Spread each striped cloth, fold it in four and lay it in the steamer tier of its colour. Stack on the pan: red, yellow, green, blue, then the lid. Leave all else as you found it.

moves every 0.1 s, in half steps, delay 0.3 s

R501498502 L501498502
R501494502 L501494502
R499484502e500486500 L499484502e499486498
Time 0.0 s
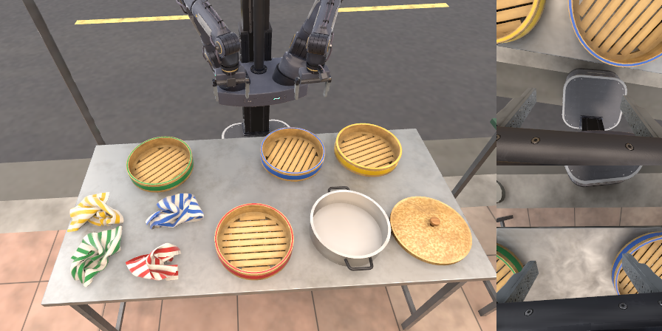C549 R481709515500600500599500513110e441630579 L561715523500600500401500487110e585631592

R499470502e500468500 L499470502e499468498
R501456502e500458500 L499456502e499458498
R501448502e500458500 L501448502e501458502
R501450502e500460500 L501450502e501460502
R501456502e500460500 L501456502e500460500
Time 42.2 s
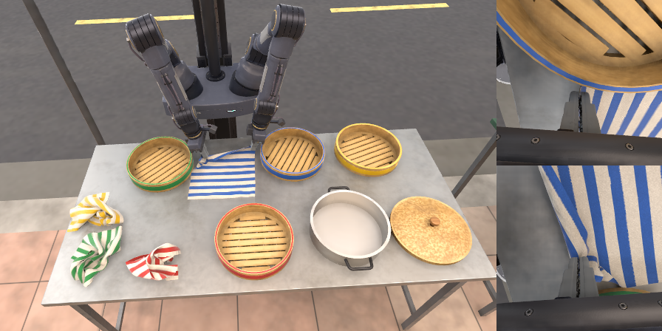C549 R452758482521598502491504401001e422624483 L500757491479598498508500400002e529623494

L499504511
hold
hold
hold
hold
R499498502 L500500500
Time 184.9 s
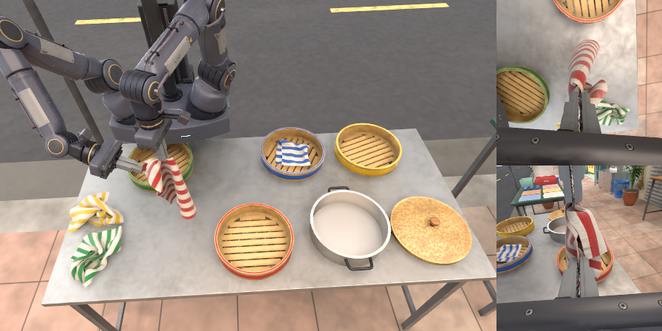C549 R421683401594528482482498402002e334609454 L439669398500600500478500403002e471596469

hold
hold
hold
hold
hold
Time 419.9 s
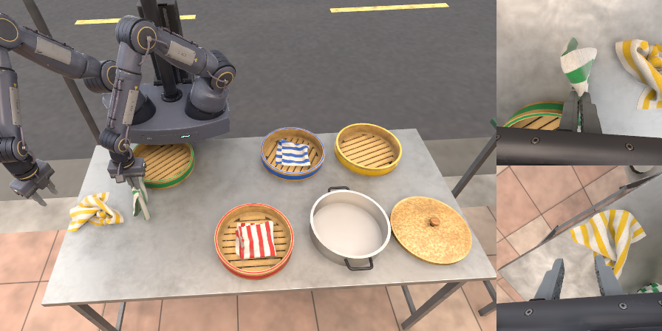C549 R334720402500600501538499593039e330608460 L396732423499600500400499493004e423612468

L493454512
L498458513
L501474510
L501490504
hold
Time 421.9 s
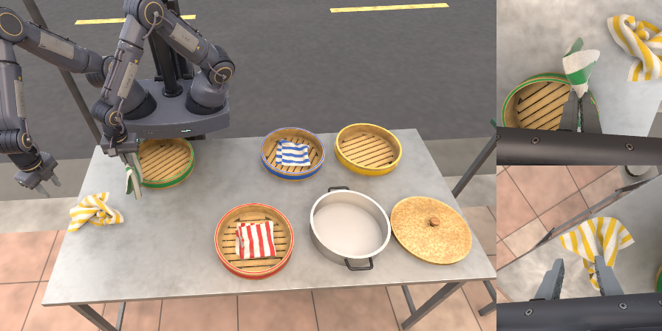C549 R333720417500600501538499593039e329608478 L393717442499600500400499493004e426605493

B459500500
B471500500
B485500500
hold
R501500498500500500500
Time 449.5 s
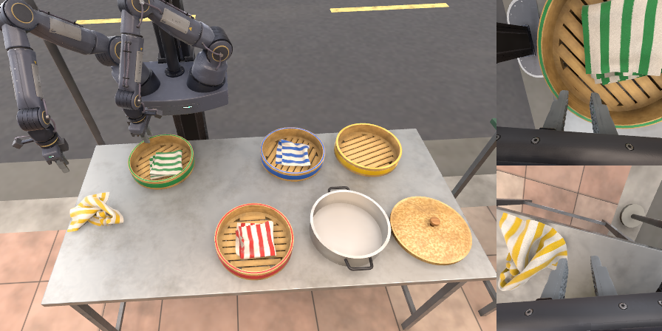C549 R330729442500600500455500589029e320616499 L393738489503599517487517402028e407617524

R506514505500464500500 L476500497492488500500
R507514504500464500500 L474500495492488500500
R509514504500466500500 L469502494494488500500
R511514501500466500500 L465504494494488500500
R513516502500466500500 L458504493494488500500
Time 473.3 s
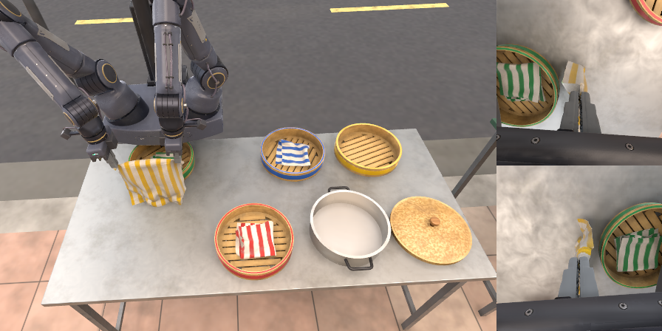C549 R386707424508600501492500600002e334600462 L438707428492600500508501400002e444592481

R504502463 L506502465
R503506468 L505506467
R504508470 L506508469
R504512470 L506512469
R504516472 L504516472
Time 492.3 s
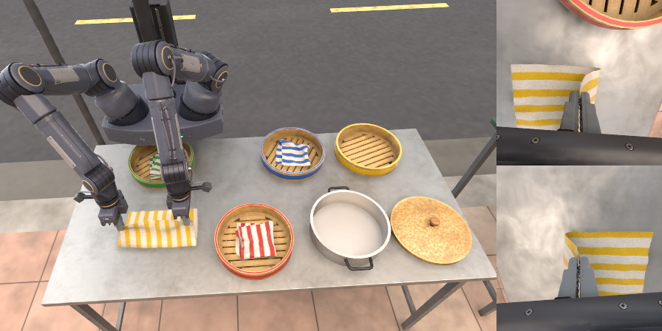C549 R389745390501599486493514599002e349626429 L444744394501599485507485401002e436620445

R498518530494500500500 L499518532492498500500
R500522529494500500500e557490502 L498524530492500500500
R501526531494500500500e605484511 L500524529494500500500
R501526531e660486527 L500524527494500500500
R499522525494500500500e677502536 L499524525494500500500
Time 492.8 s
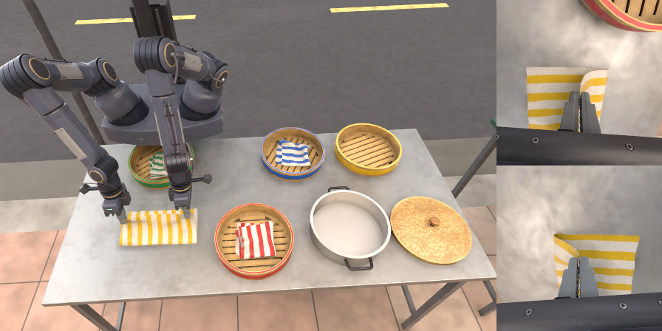C549 R388749398502598479492521597002e359622431 L443749403501597478508478403002e438619445

R497516518492500500500e645520535 L498524523496500499500
R495518518e594528523 L498522523
R496522522498500501500e564532513 L498524523
R498524521e547532505 L498526523498500501500
R498526521498500501500e536532502 L498526521
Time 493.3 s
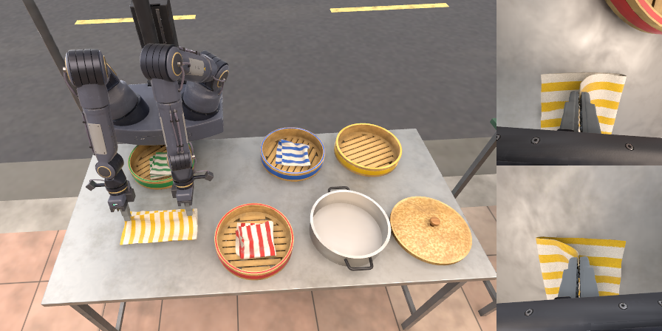C549 R388756405502597475492525596002e397623439 L443756409502596473508473404002e442622441

R499526519498500501500e529532500 L497528520
R498518513e518524497 L498522515
R500506506e505510496
Re499502498
hold
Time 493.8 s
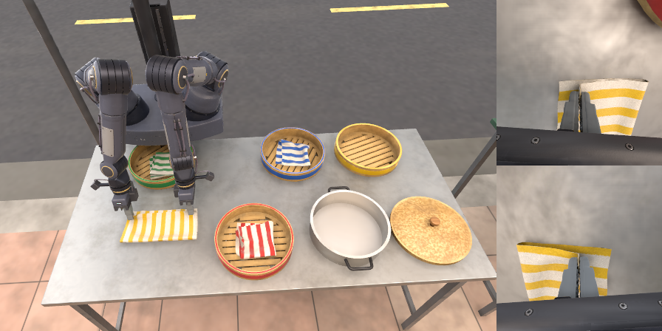C549 R387762409502596473493527596002e407631440 L442763414502596473508473404002e444628436

R499500502 L501498502
hold
R499498504 L501498504
R498498509 L500498508498500499500
R496500514498500499500 L499496511
R496500516 L499496511
R495500512 L500496508
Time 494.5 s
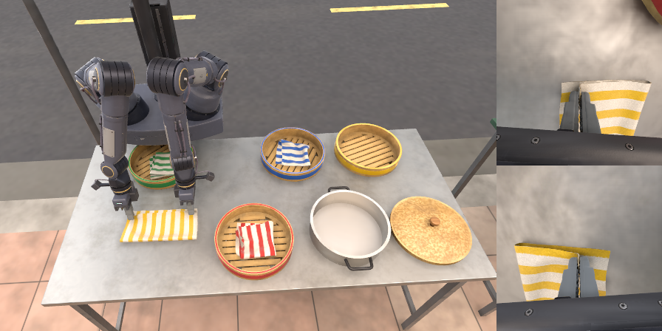C549 R387762410502596473492527596002e408632440 L443763414502596473508473404002e445628436

hold
R499498504
R501498502 L501500502
hold
hold
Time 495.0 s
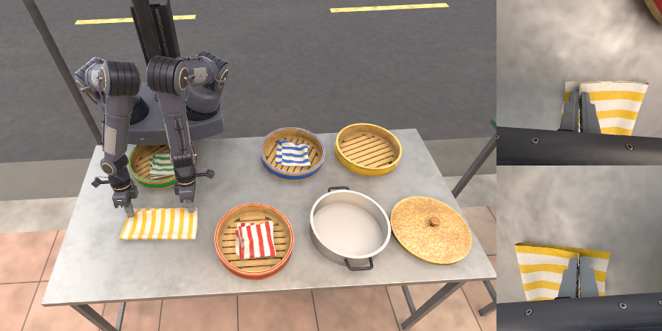C549 R386762412502596473493528596002e410633441 L442762416502596472507472404002e445628436

hold
R499500502
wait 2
R500498506500500500514 L499500504502500499514
R499498511 L498500509
R500498513 L498500515
R499500517 L497498518
R497500520 L499498519
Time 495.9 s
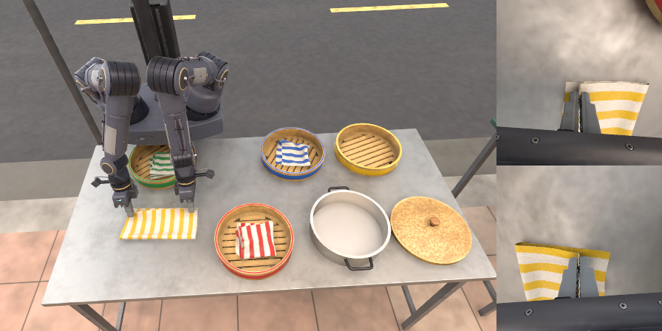C549 R386762413502596473493527596002e411633442 L442763417502596473507473404002e444628436

R499496519 L499496519
R500490513 L498490513
R498484509 L498484507
R499476504500502500503 L499476504
R501470502500502500504 L501470502500502500504
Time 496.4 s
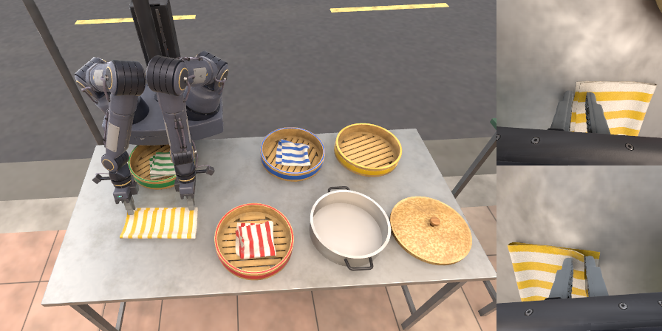C549 R386762417502596473493527596016e414633444 L442762421502596473507473404016e445627437

R499468498 L499468498
R501470496500500500506 L501470496500500500506
R502470491 L499470490
R500470487e454462499 L500470487499500498504
R501468481e445460497 L501468481
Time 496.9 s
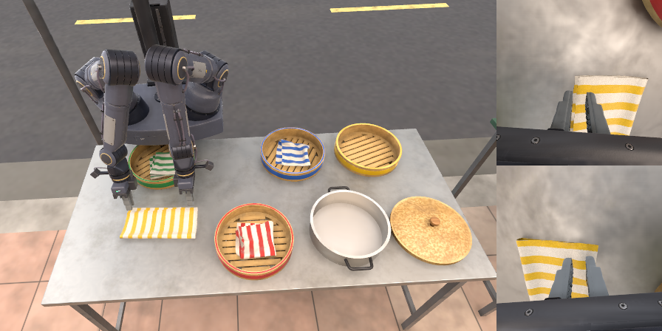C549 R386756417502596473493527596020e410626446 L442756421502596473507473404016e444621441

R501468481e445464497 L501468481500500500500
R501480489e466478497 L500480487
R499494498498500501503e487494498
Re498502499
Re500502500 L501498502
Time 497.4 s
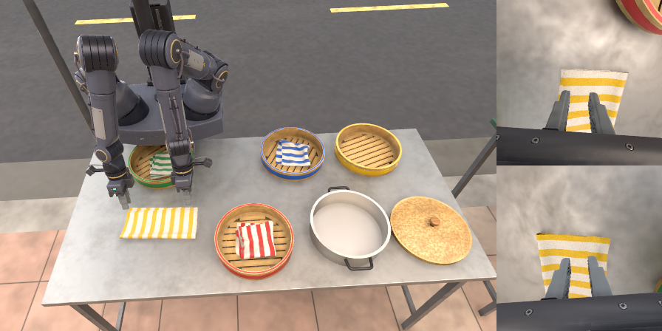C549 R386747413502596473494528596022e396615446 L442747417502596473507473404024e441614448

R501498502
R501498502500500500503
hold
hold
R480490497502498501500 L499500498501514498503
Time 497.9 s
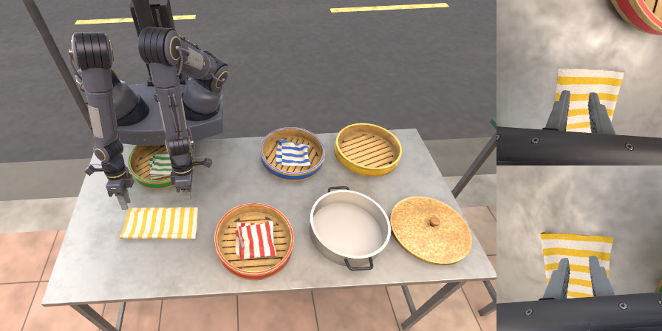C549 R386747413502596472493528596025e396615446 L442747417502596473507473404024e441614449

R463480494502494501500 L501498496505528496500
R456476492502494501500 L500498494505534496500
R459478495504496501503 L500498494505534496505
R458476493504496501500 L500498494505534494500
R457476494502494501504 L500498494505534494500
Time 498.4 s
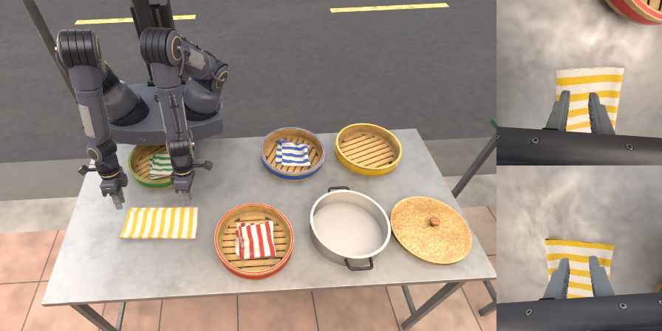C549 R380744411502596474490526596025e385611445 L442747415500597475490475404024e443614448

R458478493502494501500 L500498494505532496500
R460478493502496501500 L500498494505532496504
R456476492502496501500 L500498494505534496500
R458476493502494501503 L500498494505534496500
R458476493502494501500 L503498495505534496500
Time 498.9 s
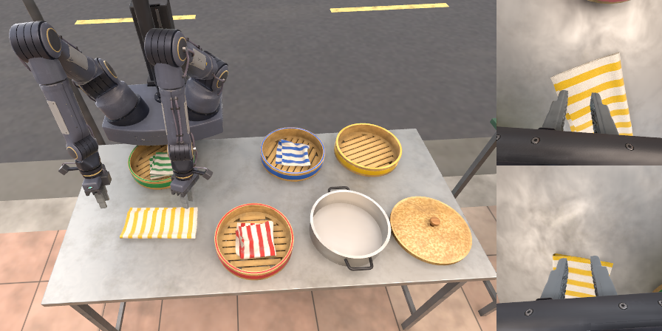C549 R368738409502597477486523596029e358606446 L442747413497598481459481411033e446614447

R458476493502496501500 L502498493505534494503
R459476495502496501500 L500498494505532494500
R458476493502494501503 L500498494505532496500
R458478493502494501500 L503500495505534496500
R460478493504496501500 L505498494503534497504
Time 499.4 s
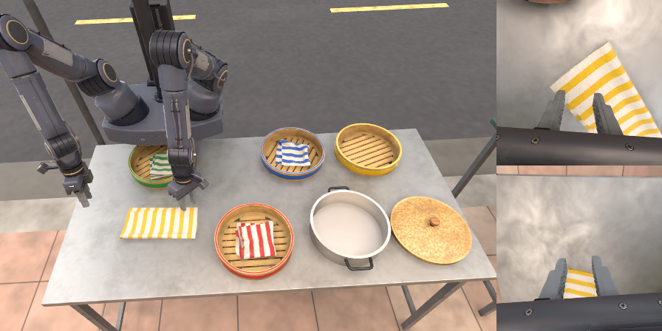C549 R357731407502598480481520596032e338605453 L442746411496599487431488428036e448615445

R458476493504496501500 L503498495505534496500
R461476495502496499500 L502498493505532496500
R458476493502496501500 L502498493505532496500
R458476493502494501504 L502498493505534496503
R460478493502494501500 L503500495505534494500
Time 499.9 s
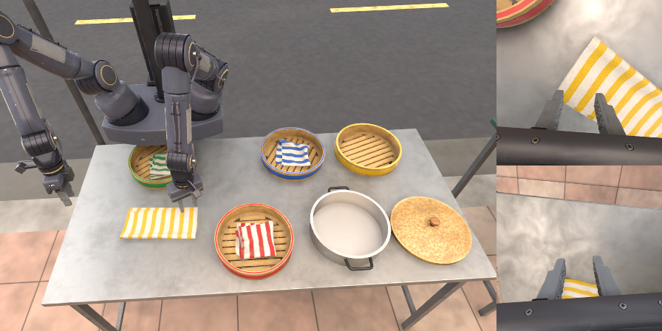C549 R345725405502599483476517596035e327605460 L443746409496600493412493453040e452616444

R458476493502496501505 L503498495505534494500
R457476494502496501500 L503498495505534496500
R463478494502496501500 L505498494503530497500
R478486496 L503498497501518498500
R494494500500498500500 L502498499502506499503
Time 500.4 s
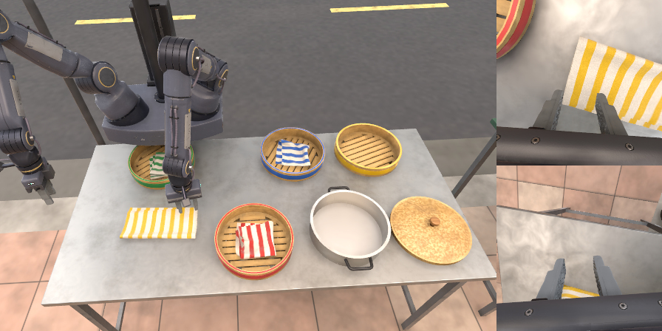C549 R333719402502599486471514595040e322605465 L443746407499600499401499484043e454618442

hold
hold
hold
hold
hold
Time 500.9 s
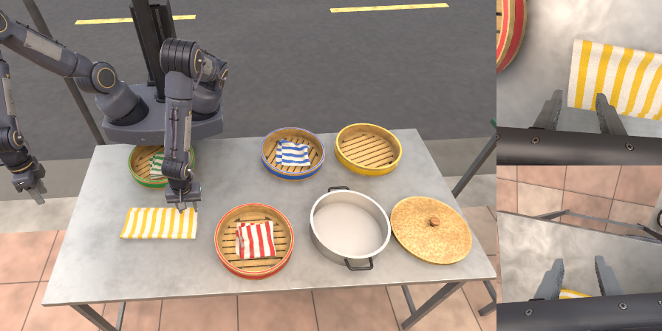C549 R330717401502599486470514594040e321605466 L444746406500600500400500492043e455618441

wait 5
L500516500498502501500
L501530498499502502500
R502498501 L503536497
L503534497499502502500
L500530500499502504500
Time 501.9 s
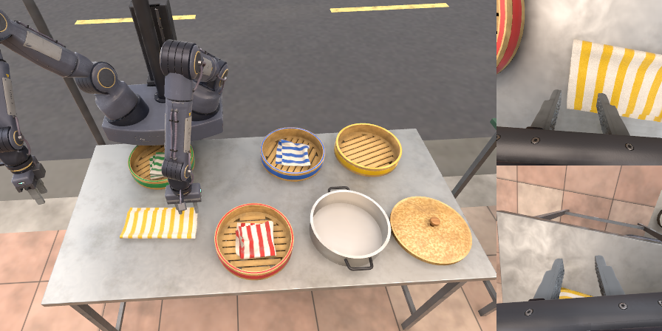C549 R330717402502599486470514594040e321605466 L443750406499600500400499493046e455621439

L500528500499502504500
L502528499
L502528501
L501524502
L501522502
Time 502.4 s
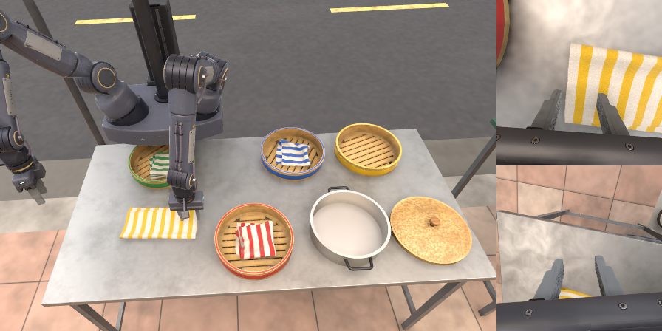C549 R330717401502599486470514594040e321605466 L444759405497600500400497495046e456628434

L501514502
hold
hold
hold
hold
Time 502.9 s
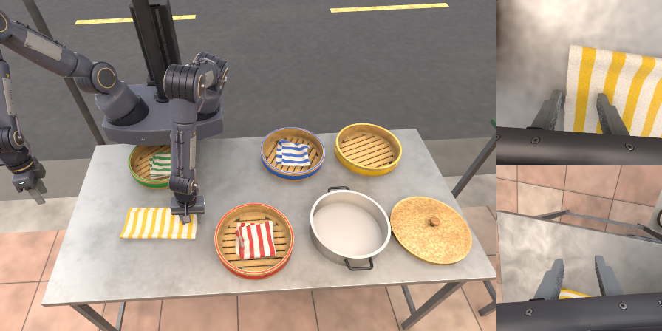C549 R330717401502599486470514594040e321605466 L444763405497600500400497495046e456632432

hold
L502502501
L502504501
L501504502
L501504502
L501504502
L501504502
L501504502
hold
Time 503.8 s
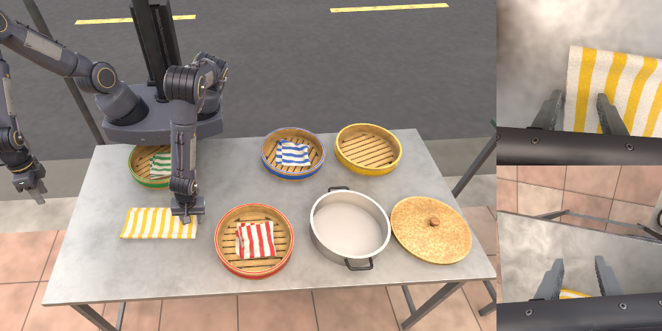C549 R330717401502599486470514594040e321605466 L444765405497600499400497495046e456633432

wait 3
L501504502500500500494
L499502502
L494502502500500500489
L494502502
L497502503500500500496
L495502504
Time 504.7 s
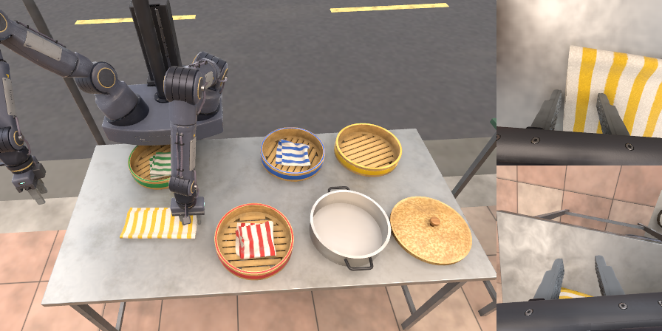C549 R330717401502599486470514594040e321605466 L443765405497600500400497495035e455633432

L495504504498500501495
L494504502499500502500
L495502504501500502495
L494502502
L495504504500500500495
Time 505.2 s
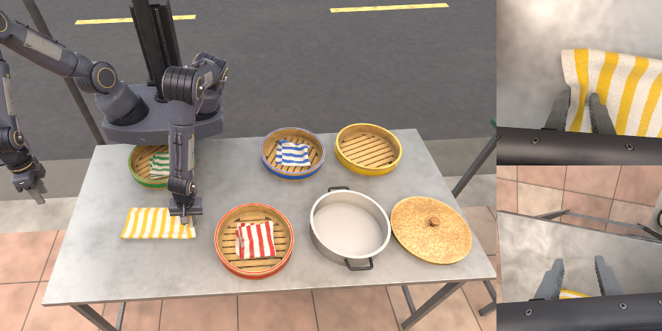C549 R330717402502599486470514594040e321605466 L441765405496600499400496495025e455633432

L495504504
L495502504500500500493
L495502504501500502500
L494504502501500502493
L494504502
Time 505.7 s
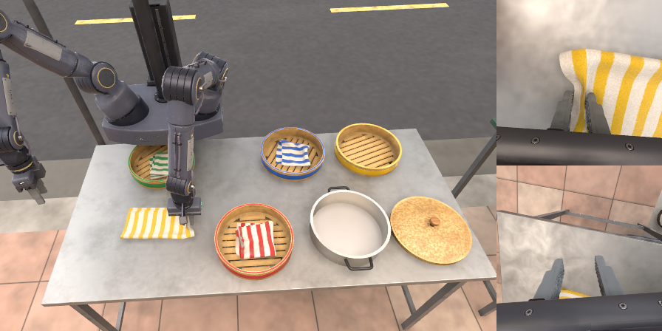C549 R330717401502599486470514594040e321605466 L440764404495600499400495494014e454633432

L495502504500500500493
L499502504500500500493
L501504504500502500494
hold
hold
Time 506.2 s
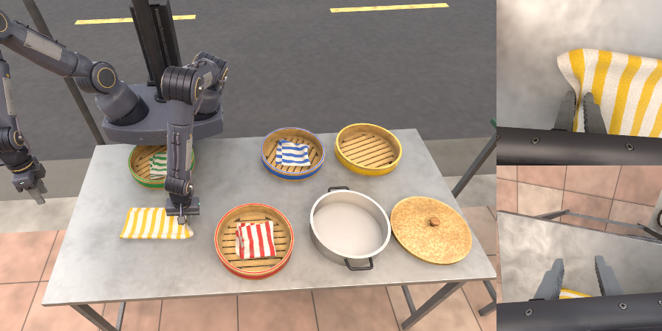C549 R330717402502599486470514594040e321605466 L438764404495600499400494494009e454633432

hold
L502502501
L502504501
hold
hold
L501500504
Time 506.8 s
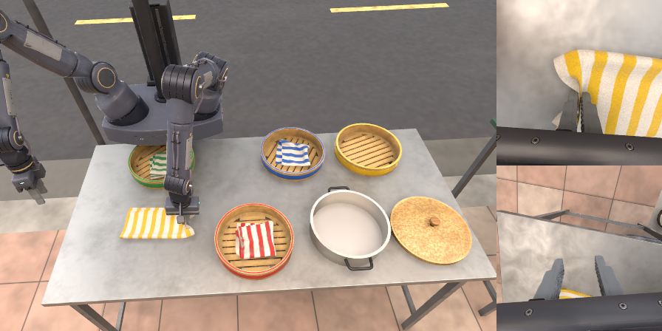C549 R330717401502599486470514594040e321605466 L438764404494600499400494495004e454633432

L503498503500500500490
hold
hold
hold
hold
hold
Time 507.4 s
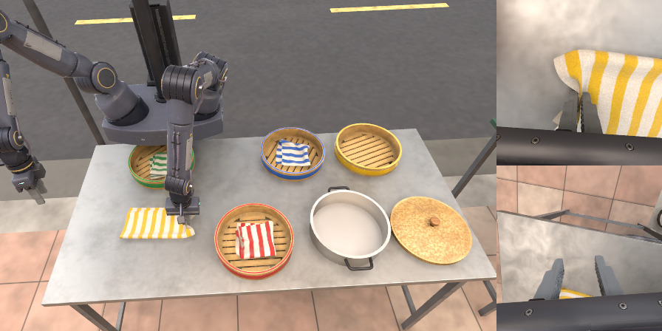C549 R330717401502599486470514594040e321605466 L439764405494600499400494495004e454632432

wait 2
L494488502
L488474501
L486470502
L488470501
L488470501
L488474503
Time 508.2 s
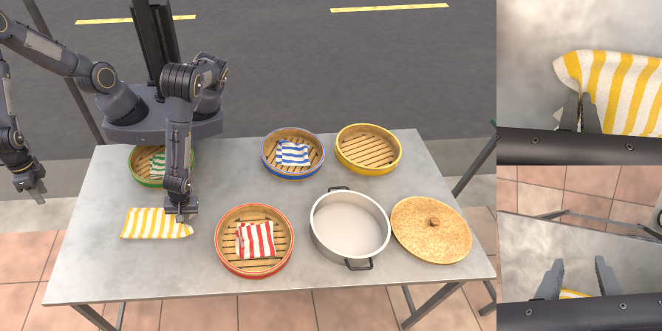C549 R330717401502599486470514594040e321605466 L437760405495600499400495495004e453629434

L492482502
hold
hold
hold
hold
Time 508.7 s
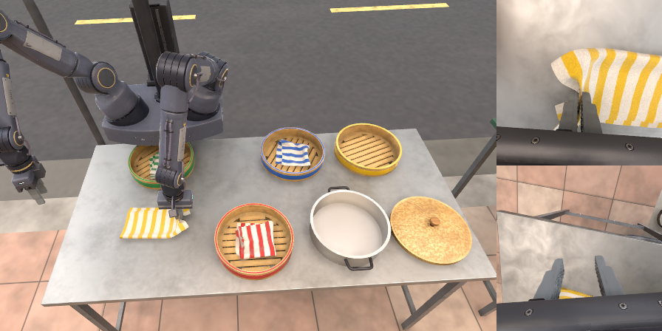C549 R330717401502599486470514594040e321605466 L434754405495600499400495495004e452625437

L490488503499500498500
L480476502501500496500
L474472503500500494500
L474474503500500494500
L473478501500500494500
L475482501500502494500
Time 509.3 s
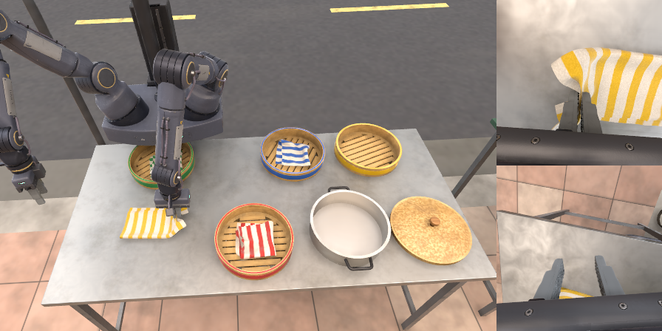C549 R330717401502599486470514594040e321605466 L431751405497600499400497495004e447623439

L474486503500502494500
L474490503500500494500
L473496501500502492500
L473498501500502492500
L473498501500502492500
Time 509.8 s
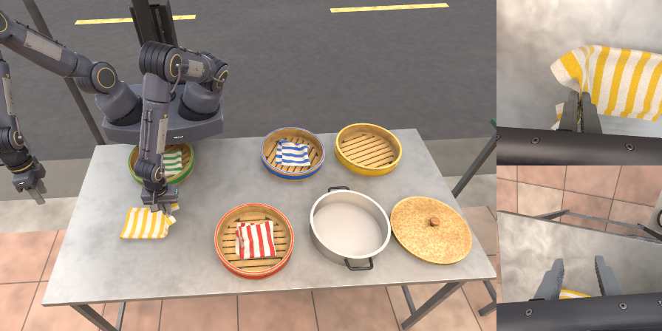C549 R330717401502599486470514594040e321605466 L423746405503600500400503496004e438621443

L474500503499502490500
L472500504501502489500
L471498502501500489500
L473498501499500490500
L476500503499502490500
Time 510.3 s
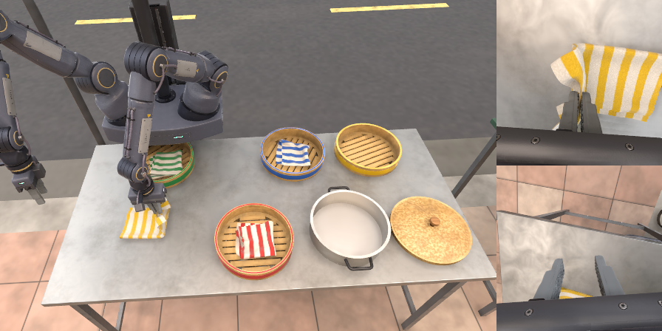C549 R330717401502599486470514594040e321605466 L415746405512599500401512498004e427624446

L473502501500502492500
L473506501500502492500
L476512503502502491500
L476518503501502489500
L476520503499502490500
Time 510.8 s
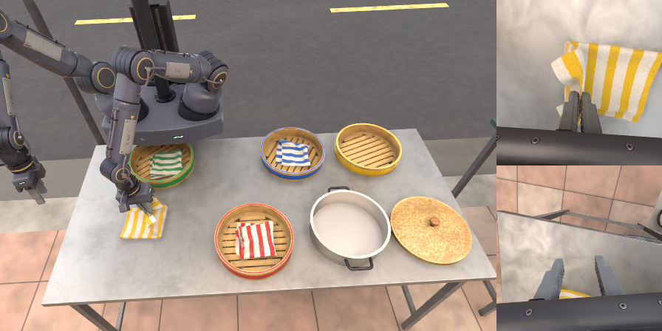C549 R330717401502599486470514594040e321605466 L407746405521598500402521498004e418629449

L478522502500502492500
L478522502500500492500
L480522502500500492500
L482520501
L482520501499502498500
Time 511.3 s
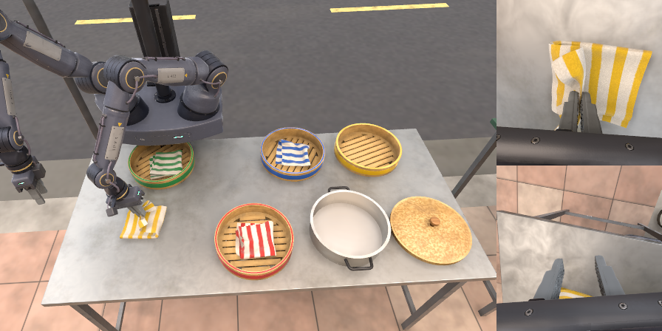C549 R330717401502599486470514594040e321605466 L400752405530595500405530500004e409638450

L480520504
L482520503499500498500
L484520503
L486518502
L492510502
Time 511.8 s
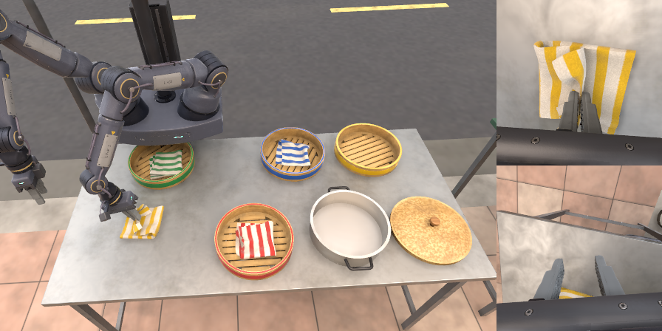C549 R330717401502599486470514594040e321605466 L395758405533594500406533501004e405646450

hold
hold
hold
hold
L502500501499502498500
L501498502499502498510
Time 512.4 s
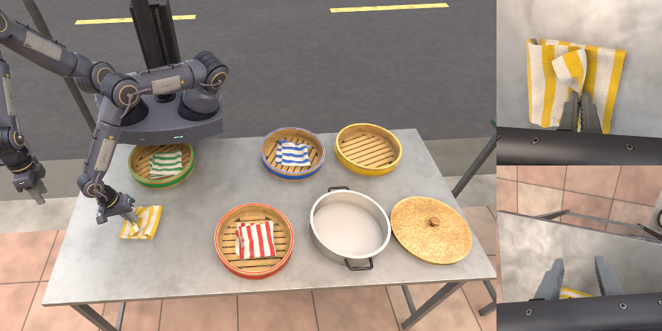C549 R330717401502599486470514594040e321605466 L392761406534594500406534500004e404649450

L496498501
L490498501500500500514
L484500503
L480500502
L473502501
L468502503
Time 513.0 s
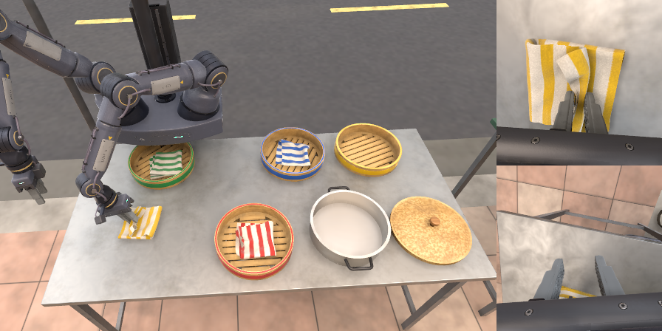C549 R330717401502599486470514594040e321605466 L390761405535594499406535501018e402651451

L468500503
L471496502500500500503
L482488503
L492478502500500500506
L498470501
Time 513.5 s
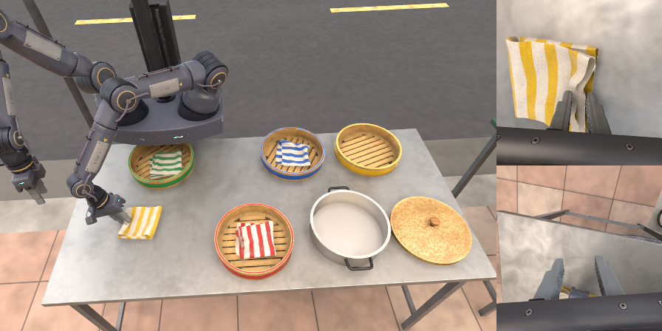C549 R330717401502599486470514594040e321605466 L382762406535594500406535501018e400656452

L500464500501500502504
L502466501500500506500
L507470502500500508503
L511474503499500511500
L515476502500500513504
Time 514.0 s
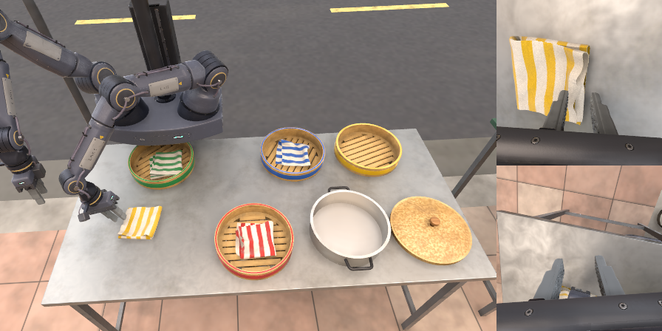C549 R330717401502599486470514594040e321605466 L380755406534594500406534501028e401650453

L521476502501500512500
L525476501501500510503
L532476501499500511500
L536478502500500513504
L542478502501500512500
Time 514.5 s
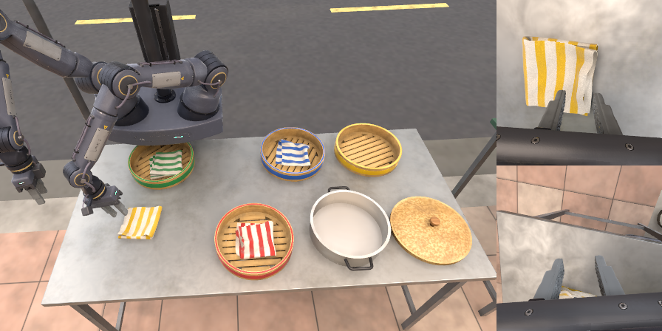C549 R330717401502599486470514594040e321605466 L384749406524597500403524501038e407638452

L544480502501500510503
L548482501499500511500
L548484501499500511500
L532490501
L511496501501500502500
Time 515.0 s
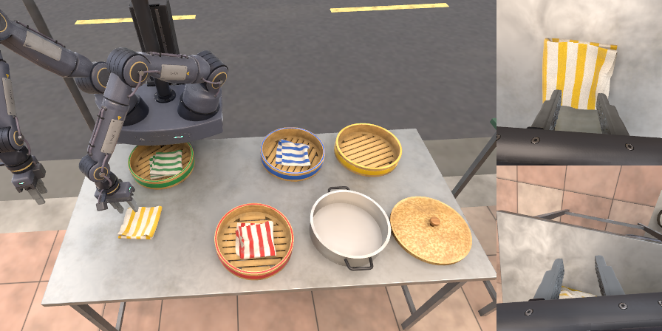C549 R330717401502599486470514594040e321605466 L393743406514599500401514502045e416629450

L501498502
hold
L502500501
L513512500501500504500
L525524499500502508500
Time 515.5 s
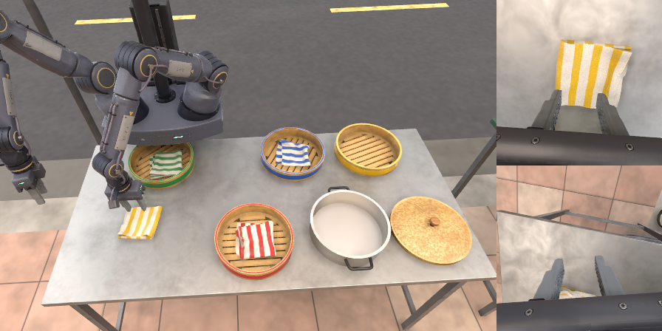C549 R330717401502599486470514594040e321605466 L399741405509600500400509502045e423624449

L529530498501502510500
L525530499500502508503
L521530502500502508500
L517528501499502511500
L515530500499502511500
